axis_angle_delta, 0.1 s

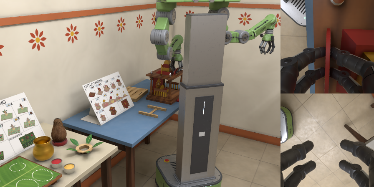R 155 -708 400, 0 0 -100, 9 -100 0, 40, tips 18 -28 147, 18 28 147, -18 27 147, -18 -27 147. L 321 -1 249, 2 -2 -100, 72 69 0, 0, tips 18 8 145, 18 -7 146, -18 -8 145, -18 8 145. Base. Camera -1815 911 895, 90 -26 -34, -27 -96 0

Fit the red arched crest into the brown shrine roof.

right position: 0.0 0.0 0.0; rotation: 0.49 0.87 -0.02 0.1; gripper: 4.0; thumb: 0.1 0.0 0.0; index: 0.0 0.0 0.0; middle: 0.0 0.0 0.0; ring: 0.0 0.0 0.0
left position: 0.2 -0.1 -0.2; rotation: 0.73 0.68 0.03 1.7; thumb: 0.0 -2.4 -1.4; index: -0.1 3.5 -2.4; middle: -0.1 3.5 -2.4; ring: -0.1 -3.5 -2.3
base: 0.0 0.0 0.0
